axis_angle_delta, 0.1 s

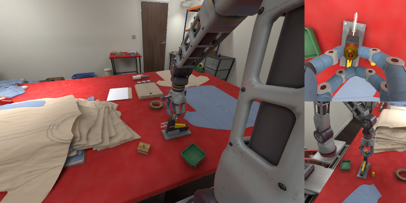R 710 -74 153, 0 0 -100, 98 18 0, 18, tips 20 -23 146, 18 11 145, -18 5 142, -18 -5 142. Base. Camera 321 165 527, 80 -23 -55, -28 -96 0

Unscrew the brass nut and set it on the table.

position: 0.7 0.2 0.0; rotation: 0.00 0.00 1.00 26.8; gripper: 0.3; thumb: -0.1 2.7 -1.2; index: 0.0 -2.9 -1.7; middle: 0.0 -2.2 -1.3; ring: 0.0 2.2 -1.3
base: 0.0 0.0 0.0
